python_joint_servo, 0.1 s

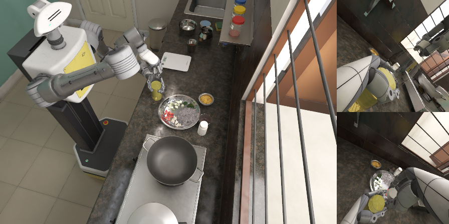R joints 117 12 -88 116 83 -94 146, 450 177 243, 0 -1 -100, 94 -33 0, 22, tips 16 32 133, 26 71 135, 6 69 135, -11 43 69. L joints -16 32 -20 137 35 -23 77, 461 146 121, 26 -96 -11, -97 -26 1, 41, tips 15 -26 132, 26 -97 138, 8 -68 136, -11 -83 131. Torso joints 743. Camera 731 -633 1094, -13 54 -83, 97 24 1
right.servo_j([2.039, 0.208, -1.532, 2.017, 1.444, -1.640, 2.540])
right.gripper.move(0.022)
right.move_thumb(0.016, 0.032, 0.133)
right.move_index(0.026, 0.071, 0.135)
right.move_middle(0.006, 0.069, 0.135)
right.move_ring(-0.011, 0.043, 0.069)
left.servo_j([-0.288, 0.561, -0.356, 2.398, 0.604, -0.402, 1.337])
left.gripper.move(0.041)
left.move_thumb(0.015, -0.026, 0.132)
left.move_index(0.026, -0.097, 0.138)
left.move_middle(0.008, -0.068, 0.136)
left.move_ring(-0.011, -0.083, 0.131)
torso.move(0.743)

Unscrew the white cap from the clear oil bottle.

right.servo_j([2.039, 0.208, -1.531, 2.015, 1.445, -1.640, 2.539])
right.gripper.move(0.006)
right.move_thumb(0.022, 0.082, 0.104)
right.move_index(0.022, 0.042, 0.122)
right.move_middle(0.005, 0.042, 0.121)
right.move_ring(-0.011, 0.044, 0.066)
left.servo_j([-0.290, 0.559, -0.360, 2.390, 0.607, -0.394, 1.333])
left.gripper.move(0.026)
left.move_thumb(0.009, -0.048, 0.127)
left.move_index(0.025, -0.092, 0.138)
left.move_middle(0.006, -0.056, 0.131)
left.move_ring(-0.011, -0.080, 0.131)
